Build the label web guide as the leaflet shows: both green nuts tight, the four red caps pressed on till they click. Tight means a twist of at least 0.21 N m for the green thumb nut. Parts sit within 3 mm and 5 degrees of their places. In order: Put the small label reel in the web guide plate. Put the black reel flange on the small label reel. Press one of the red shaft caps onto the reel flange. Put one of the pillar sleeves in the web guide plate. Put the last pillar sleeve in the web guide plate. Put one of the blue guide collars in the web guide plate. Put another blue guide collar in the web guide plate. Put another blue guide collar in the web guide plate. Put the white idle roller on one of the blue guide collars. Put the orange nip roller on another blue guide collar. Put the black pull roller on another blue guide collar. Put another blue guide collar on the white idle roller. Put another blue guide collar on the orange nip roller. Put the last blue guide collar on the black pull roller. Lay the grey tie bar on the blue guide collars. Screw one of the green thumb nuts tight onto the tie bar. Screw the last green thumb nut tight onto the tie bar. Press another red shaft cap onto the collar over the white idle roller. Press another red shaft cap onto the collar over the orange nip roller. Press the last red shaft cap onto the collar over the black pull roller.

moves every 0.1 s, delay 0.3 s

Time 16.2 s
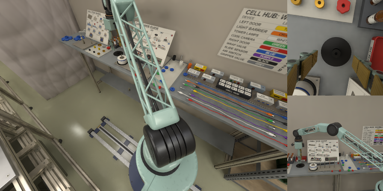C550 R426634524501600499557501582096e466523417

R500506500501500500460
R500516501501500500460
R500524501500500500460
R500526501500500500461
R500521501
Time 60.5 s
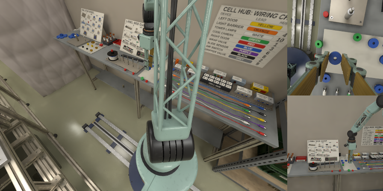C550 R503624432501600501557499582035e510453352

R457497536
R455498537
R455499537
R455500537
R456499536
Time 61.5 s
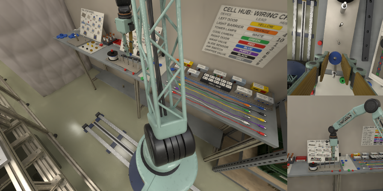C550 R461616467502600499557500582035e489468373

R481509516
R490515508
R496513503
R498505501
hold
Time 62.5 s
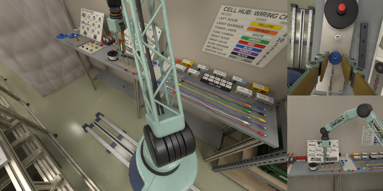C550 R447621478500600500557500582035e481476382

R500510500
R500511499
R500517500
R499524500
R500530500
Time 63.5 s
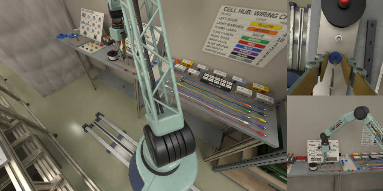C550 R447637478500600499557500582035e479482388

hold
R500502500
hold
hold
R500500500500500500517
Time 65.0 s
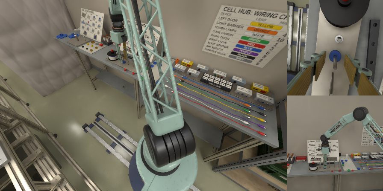C550 R447637478500600501557500582052e479482388

R527469498
R539478496
R549488494
R553495494
R555502494
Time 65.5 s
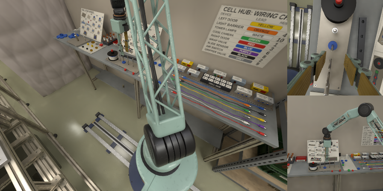C550 R457620477500600501557500582052e487473380

R555506495
R554510495
R554513494
R553515494
R554515494
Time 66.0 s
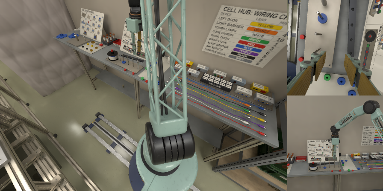C550 R486621474498600500557501582052e502469378

R553515495
R553516494
R553515494
R551515494
R543512495
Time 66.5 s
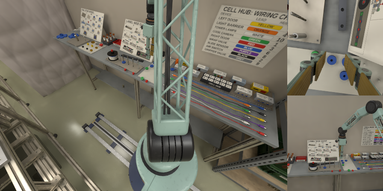C550 R511628471498600500557501582052e513469379

R531508497
R516504499
hold
R499500500
hold
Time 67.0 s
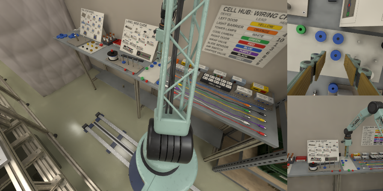C550 R533634469498600500557501582052e526471381

R500502500
R499510500500500499500
R499520499
R499525500
R500524500
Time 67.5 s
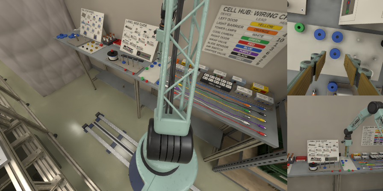C550 R533635469500600500557500582052e525471382

R500518500
R500512500
R500505500
R500501500
hold
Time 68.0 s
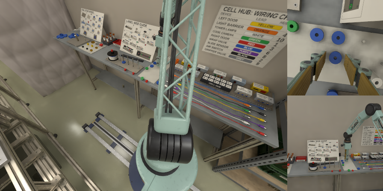C550 R533646469500600500557500582052e526476388

hold
R500500500500500500472
hold
hold
hold
hold
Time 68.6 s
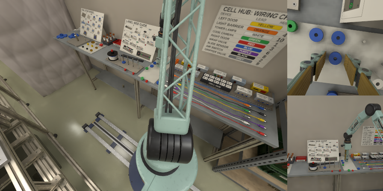C550 R533647469500600500557500582045e526476388

hold
R500494500
R500484500
R498473500
R495468500
R485468500
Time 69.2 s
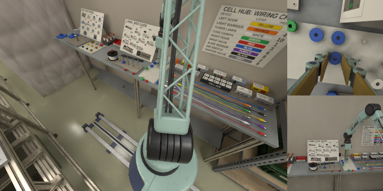C550 R533646469500600500557500582035e526476387

R473472501
R461479501
R453485501
R448489501
R447491501
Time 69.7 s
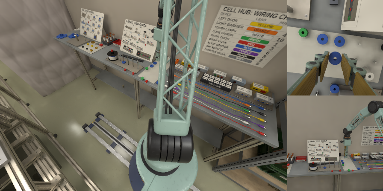C550 R525630469501600501557499582035e519468378

R447490501
R447490501
R446490501
R446490501
R446490501
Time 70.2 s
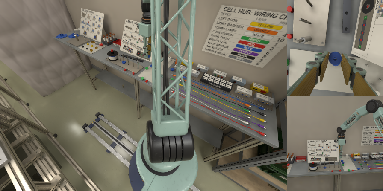C550 R498623469502600500557499582035e505467376

R447490501
R451491502
R460494501
R472501501
R484511500
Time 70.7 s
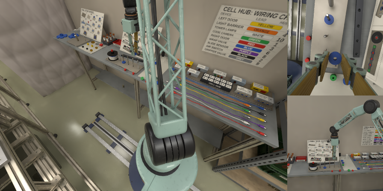C550 R470618469502600500557499582035e492468374

R493513500
R499507500
hold
hold
R500501500
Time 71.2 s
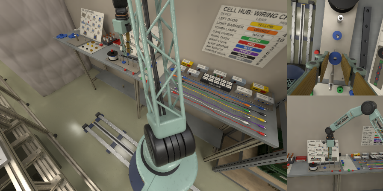C550 R459621469501600500557500582035e488470376

hold
hold
R500500500
hold
hold
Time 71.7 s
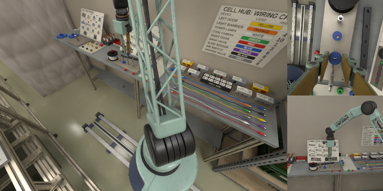C550 R459621470500600500557500582035e488470376

R500504500
R500507500
R500510500
R500510500
R500518500
R500525500
R500530500
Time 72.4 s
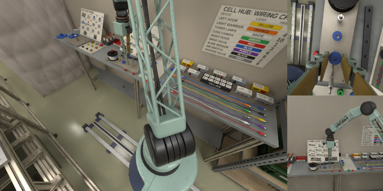C550 R459624470500600500557500582035e487471378

R500529500
R501529500
R501528500
R500521500
R500514500
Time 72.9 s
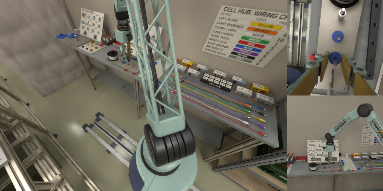C550 R459639470501600499557500582035e485477385

R500505500
hold
hold
R500500500
hold
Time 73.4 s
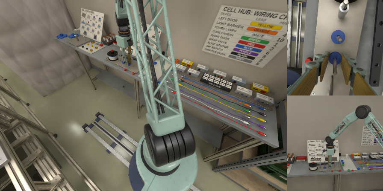C550 R459645470500600500557500582035e484480388

hold
hold
R500500500500500500517
hold
hold
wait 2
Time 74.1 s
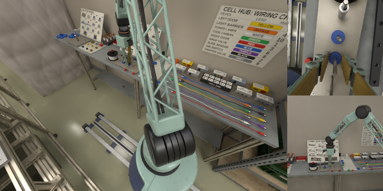C550 R459645470500600500557500582035e484480388

hold
R500496500
R500487500
R500476500
R500468500
R500465500
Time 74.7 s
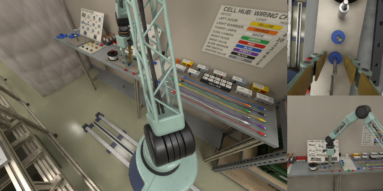C550 R459644470500600500557500582052e485479386

R501463500499499500500
R507465499499495500500
R517470499499490500500
R527478498499486500500
R535488498499483500500
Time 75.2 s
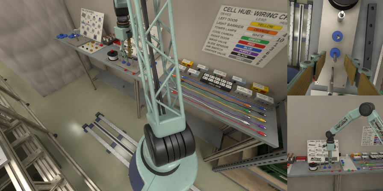C550 R459629470500600501557499582052e487472379

R541496496499482499500
R542505496500483499500
R542510496500483499500
R541514497500483499500
R540517496499482499500
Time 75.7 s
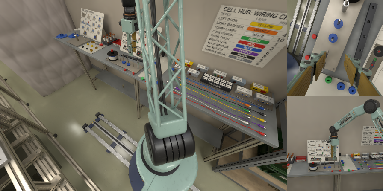C550 R476619468500600500530500595052e498466374

R539518496500482499500
R540518496500483499500
R540517496500483498500
R537517497500484498500
R531514497500486499500
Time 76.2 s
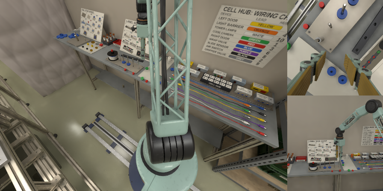C550 R495626467499600500501500600052e506467376

R523509498500490499500
R511505499
hold
hold
hold
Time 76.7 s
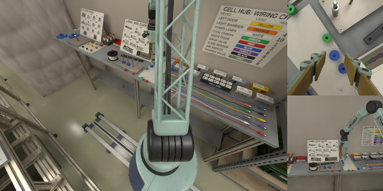C550 R513634465499600500474500597052e515469379

hold
hold
R500499500
hold
hold
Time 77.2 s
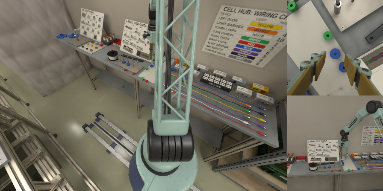C550 R513634465500600500474500597052e515469379

hold
R500510500
R501521500500499500500
R501527500
R500524500
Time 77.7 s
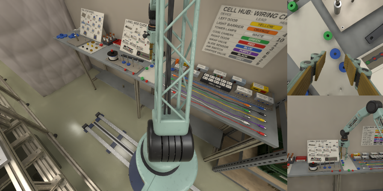C550 R513634465500600500474500597052e515469379

R500518500
R500512500
R500505499
hold
hold
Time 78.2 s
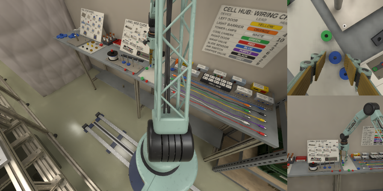C550 R514646465500600499473501596052e515474386

hold
R500500500500500500472
hold
hold
hold
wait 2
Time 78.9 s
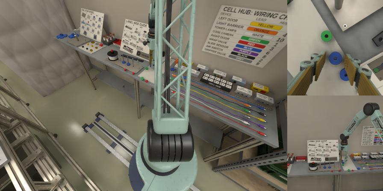C550 R514647465500600500473500596048e515474386

R500495500
R500484500
R500474500
R499468500
R495466500500502500500
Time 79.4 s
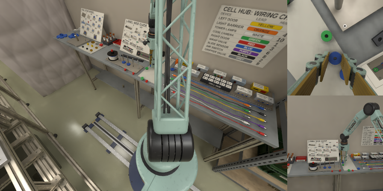C550 R514645465500600500473500596034e515474386

R490464499500506500500
R481466498499512500500
R469472498499520500500
R458479497499526500500
R451485496499529500500
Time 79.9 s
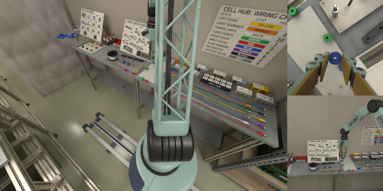C550 R511628465500600501479499598034e514467376

R447490496500530501500
R446492496500530501500
R451493496500527502500
R459496497500523502500
R471502498500516502500
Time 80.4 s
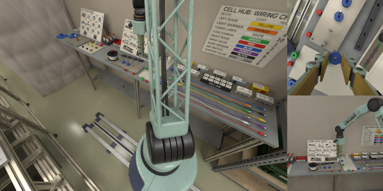C550 R484618463502600501534499594034e500463369

R484511499499509502500
R493513499
R498508499500501502500
hold
hold
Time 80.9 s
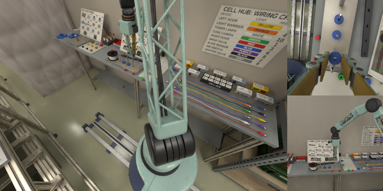C550 R471620461501600499557500582034e494465370

hold
R500503501
R499506501
R499508501
R500508500
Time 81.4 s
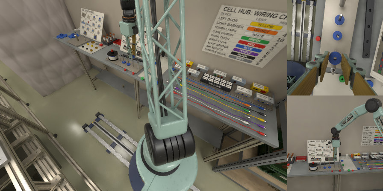C550 R471621461500600500557500582034e494465370

R500512500
R500516500
R500521500
R500524500
R500527500
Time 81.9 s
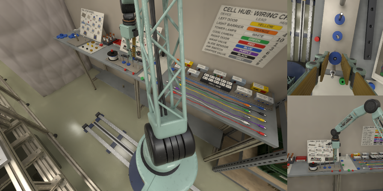C550 R471627461500600500557500582034e493467373

R500527500
R500525500
R500523500
R500517500
R500510500
